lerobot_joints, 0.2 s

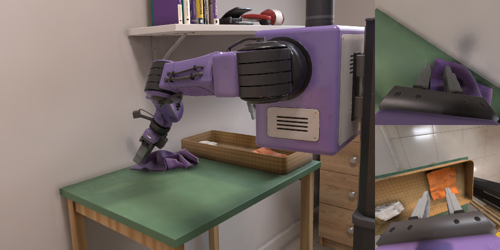R joints 135 79 42 116 -36 -117 -11, 379 -366 937, -26 3 -97, -96 12 26, 39. L joints 87 -8 64 51 -93 -74 -70, 665 -28 823, 55 17 -82, 29 -96 0, 34. Torso joints 722. Base. Camera -240 883 1185, 59 -78 -20, -80 -60 -5
{"right_j1.pos": 134.8, "right_j2.pos": 79.5, "right_j3.pos": 42.3, "right_j4.pos": 115.9, "right_j5.pos": -36.2, "right_j6.pos": -117.2, "right_j7.pos": -10.7, "right_grip.pos": 42, "left_j1.pos": 87.2, "left_j2.pos": -7.6, "left_j3.pos": 63.8, "left_j4.pos": 50.8, "left_j5.pos": -92.7, "left_j6.pos": -74.3, "left_j7.pos": -69.8, "left_grip.pos": 36, "t1.pos": 721.5, "forward.pos": 0.0, "left.pos": 0.0, "turn_left.pos": 0.0}

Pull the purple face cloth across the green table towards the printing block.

{"right_j1.pos": 134.8, "right_j2.pos": 79.4, "right_j3.pos": 42.3, "right_j4.pos": 115.9, "right_j5.pos": -36.2, "right_j6.pos": -117.2, "right_j7.pos": -10.8, "right_grip.pos": 42, "left_j1.pos": 85.6, "left_j2.pos": -9.0, "left_j3.pos": 63.6, "left_j4.pos": 47.1, "left_j5.pos": -92.8, "left_j6.pos": -73.3, "left_j7.pos": -71.4, "left_grip.pos": 36, "t1.pos": 721.4, "forward.pos": 0.0, "left.pos": 0.0, "turn_left.pos": 0.0}
